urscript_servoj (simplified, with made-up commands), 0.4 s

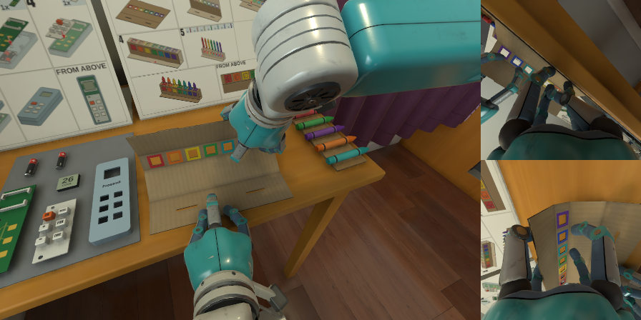R joints 43 36 -71 118 17 -92 -47, 411 -138 70, 54 -4 -84, -54 75 -39, 47, tips 0 -30 123, 29 0 123, 0 30 123, -28 0 123. L joints 17 4 -85 92 -49 -82 88, 315 -45 13, 90 -13 -43, -42 6 -90, 0, tips 0 -22 111, 21 0 129, 0 -25 130, -16 0 130. Torso joints 501. Base. Head -20 47. Camera 150 -27 314, 64 -23 -73, -34 -94 0
right: servoj([0.7451, 0.6238, -1.2339, 2.0661, 0.3037, -1.5983, -0.8176])
right: rq_move(161)
right: set_thumb([0.000, -0.030, 0.123])
right: set_index([0.029, 0.000, 0.123])
right: set_middle([0.000, 0.030, 0.123])
right: set_ring([-0.028, 0.000, 0.123])
left: servoj([0.3021, 0.0653, -1.4865, 1.6003, -0.8465, -1.4301, 1.5296])
left: rq_move(255)
left: set_thumb([0.000, -0.022, 0.111])
left: set_index([0.021, 0.000, 0.129])
left: set_middle([0.000, -0.025, 0.130])
left: set_ring([-0.016, 0.000, 0.130])
set_torso([0.501])
set_base([0.000, 0.000, 0.0000])
set_head([-0.3495, 0.8194])

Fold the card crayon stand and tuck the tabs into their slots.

right: servoj([0.9084, 0.6439, -1.0115, 1.9884, 0.8041, -1.6948, -0.9720])
right: rq_move(147)
right: set_thumb([0.000, -0.036, 0.122])
right: set_index([0.035, 0.000, 0.123])
right: set_middle([0.000, 0.036, 0.122])
right: set_ring([-0.034, 0.000, 0.122])
left: servoj([0.2991, 0.0657, -1.4820, 1.5863, -0.8223, -1.4173, 1.5355])
left: set_thumb([0.000, -0.024, 0.109])
left: set_index([0.021, 0.000, 0.131])
left: set_middle([0.000, -0.021, 0.130])
left: set_ring([-0.019, 0.000, 0.130])
set_base([0.000, 0.000, -0.0001])
